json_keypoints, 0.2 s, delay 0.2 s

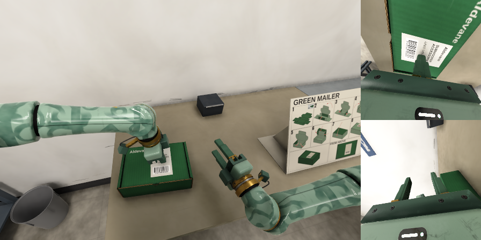R 409 -213 155, 99 17 0, 0 0 -100, 51. L 447 -29 99, -1 -20 -98, 100 -9 1, 0. Base. Camera 144 -20 570, 71 -17 -68, -24 -97 0
{"right": {"points": [290.3, -233.9, 154.6, 408.6, -213.4, 189.8, 408.6, -213.4, 119.3]}, "left": {"points": [447.3, -4.2, 216.9, 456.5, -29.7, 99.6, 436.6, -27.9, 99.3]}, "base": [0.0, 0.0, 0.000]}

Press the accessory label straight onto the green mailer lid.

{"right": {"points": [289.6, -233.7, 154.6, 407.9, -213.2, 189.9, 407.9, -213.3, 119.3]}, "left": {"points": [415.2, -1.0, 213.2, 424.3, -26.5, 95.9, 404.4, -24.6, 95.6]}, "base": [0.0, 0.1, 0.000]}
